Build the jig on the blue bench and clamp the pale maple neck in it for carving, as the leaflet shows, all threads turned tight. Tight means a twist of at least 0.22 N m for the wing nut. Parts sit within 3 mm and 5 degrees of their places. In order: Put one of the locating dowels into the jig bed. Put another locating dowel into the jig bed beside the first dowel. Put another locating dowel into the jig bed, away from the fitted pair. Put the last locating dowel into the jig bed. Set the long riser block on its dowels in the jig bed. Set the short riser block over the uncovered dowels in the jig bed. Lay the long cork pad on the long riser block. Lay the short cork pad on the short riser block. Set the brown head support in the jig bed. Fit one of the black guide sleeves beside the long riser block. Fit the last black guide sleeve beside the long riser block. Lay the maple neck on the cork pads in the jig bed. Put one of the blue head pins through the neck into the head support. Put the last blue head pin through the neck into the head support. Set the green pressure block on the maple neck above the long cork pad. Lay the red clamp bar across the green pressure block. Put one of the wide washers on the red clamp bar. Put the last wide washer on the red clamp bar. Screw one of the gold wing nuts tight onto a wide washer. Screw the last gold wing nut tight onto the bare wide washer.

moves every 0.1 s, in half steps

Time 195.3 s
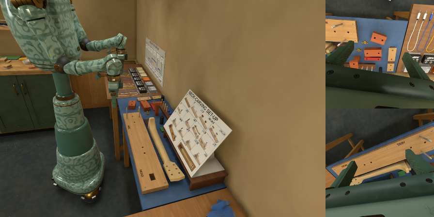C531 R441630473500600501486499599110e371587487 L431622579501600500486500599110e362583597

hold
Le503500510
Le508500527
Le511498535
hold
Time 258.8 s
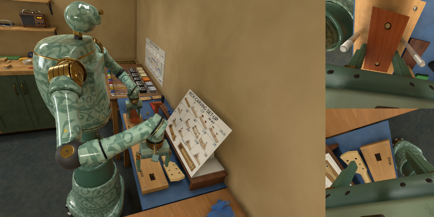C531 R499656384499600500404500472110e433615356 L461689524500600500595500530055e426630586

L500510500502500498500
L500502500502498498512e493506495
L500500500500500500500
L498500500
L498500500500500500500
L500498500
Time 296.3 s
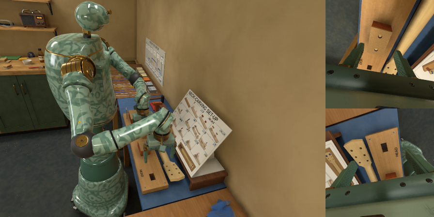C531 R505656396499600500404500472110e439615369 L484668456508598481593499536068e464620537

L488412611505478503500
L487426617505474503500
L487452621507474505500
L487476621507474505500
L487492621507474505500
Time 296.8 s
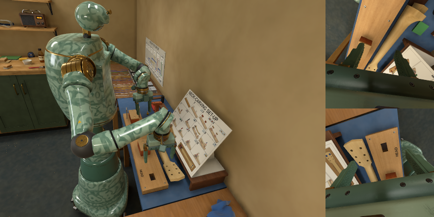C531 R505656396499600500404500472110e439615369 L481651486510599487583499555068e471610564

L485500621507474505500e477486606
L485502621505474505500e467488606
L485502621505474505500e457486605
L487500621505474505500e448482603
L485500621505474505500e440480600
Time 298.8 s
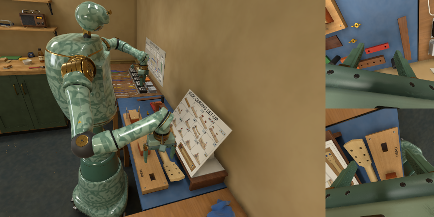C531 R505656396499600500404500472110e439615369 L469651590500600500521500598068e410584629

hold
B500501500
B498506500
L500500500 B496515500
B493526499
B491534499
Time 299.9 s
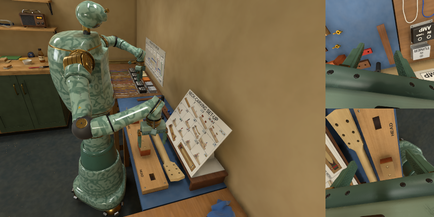C531 R496656420500600500404500472110e430615393 L461651615500600500521500598068e401584653

B496514500
hold
hold
hold
hold
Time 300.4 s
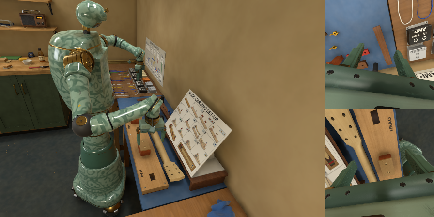C531 R495657423499600500404500472110e429615396 L460651617500600500521500598068e400584657

hold
hold
hold
hold
hold
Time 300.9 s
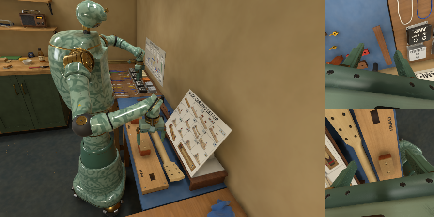C531 R494656423499600500404500472110e429615396 L459651618500600500521500598068e400584657

hold
R500500514500500500478
R501500532502500500500
R503500560
R505500586504500501500
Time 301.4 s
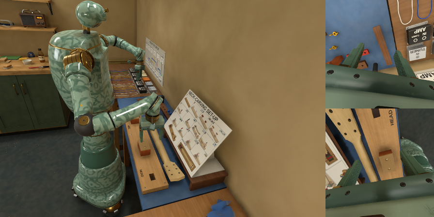C531 R495657430500600501404500472088e431615398 L459651618500600500521500598068e400584657

R505498604504500501500e546520538
R504498613506500501500e549524545
R505500617506500501500e552522551
R505500615506500501500e553520555
R505500615506500501500e551518561
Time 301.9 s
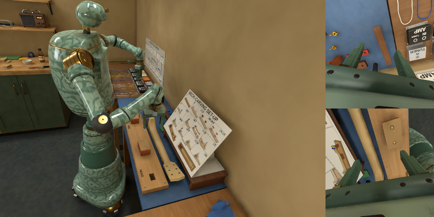C531 R496656459498600505404500472088e445620410 L459651618500600500521500598068e400584657

R505500615506500501500e548518566
R505498615506500501500e547516572
R505498615506500501500e545514576
R505500617506500501500e540512581
R505500617506500499500e537512586
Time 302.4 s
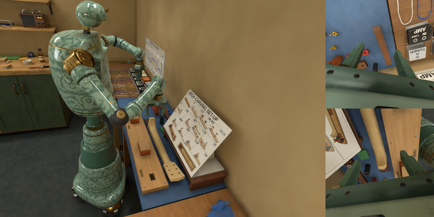C531 R497656489497599509404499472088e457624429 L459651618500600500521500598068e400584657

R505498615506500499500e531510588
R505498615506500501500e525508591
R505498615506500501500e518504596
R505500615506500499500e512502597
R505500615506500499500e508500598
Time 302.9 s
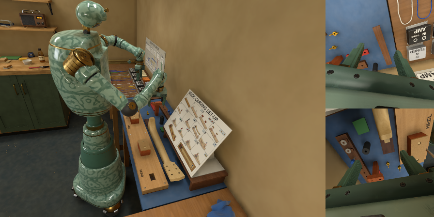C531 R499656519496599514404500472088e464625454 L460651618500600500521500598068e400584657

R505502615506500501500e502496599
R504508613506500501500e496492600
R504518613506500499500
R505540606506500499500
R504560596506500499500
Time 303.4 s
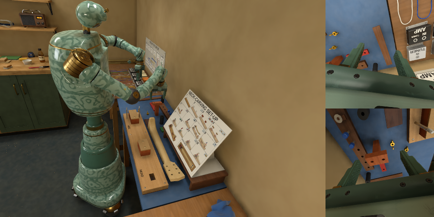C531 R500660549495598518404500472088e463622481 L459651618500600500521500598068e400584657

R504558570506500499500
R504542544
R503522518
R501508504
hold
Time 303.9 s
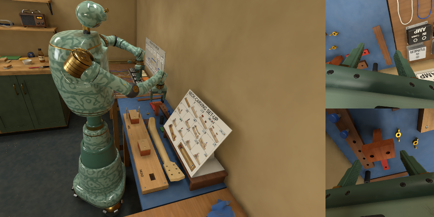C531 R501670560495598520404501472088e461619490 L459651618500600500521500598068e400584657

hold
R500508498
R500516498
R498528498
R498534498
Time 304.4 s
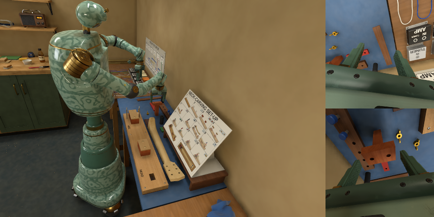C531 R501673560495598520404501472088e460620490 L459651618500600500521500598068e400584657

R500532498
R500522500
R500512500
R498506498500500502460
R498502498500500502460
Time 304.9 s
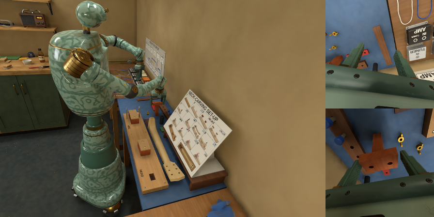C531 R501678560494598520404500472084e459620491 L459651618500600500521500598068e400584657

R500500500500500500460
R500498500500500500490
R500498500500500500490
R500498500500500500490
R500496500
R500482500
R500462498
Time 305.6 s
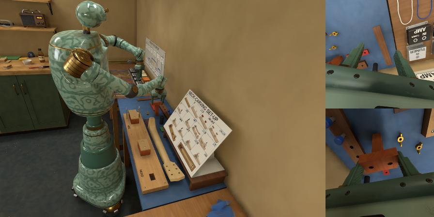C531 R501677560494598520404500472071e460620491 L459651618500600500521500598068e400584657

R500434484
R499412466
R499406436
R499412407500500500500
R500438387
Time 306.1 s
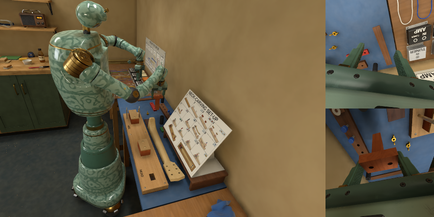C531 R500657548495598521404501472071e463623479 L459651618500600500521500598068e400584657

R500466379
R498488377
R498496377
R498500377500498500500
R498500377e479504396
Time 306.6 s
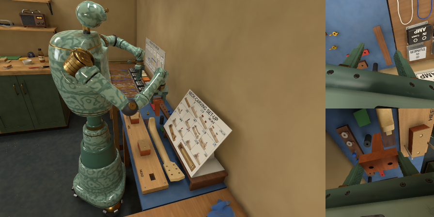C531 R500652516495598521404502472071e463626450 L459651618500600500521500598068e400584657

R496500377e472500403
R496500377e470496405
R498500375e466494408
R498500375498498502500e461490415
R498498377e458486421
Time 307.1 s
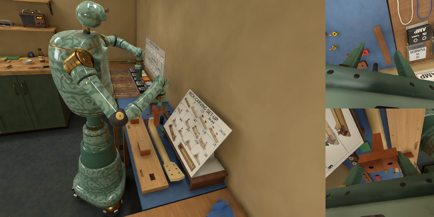C531 R500652484495598521404501471071e454625426 L459651618500600500521500598068e400584657

R498498377e455486426
R498500377e453486430
R498500379e453484438
R497500379e453482444
R498498379e457482452
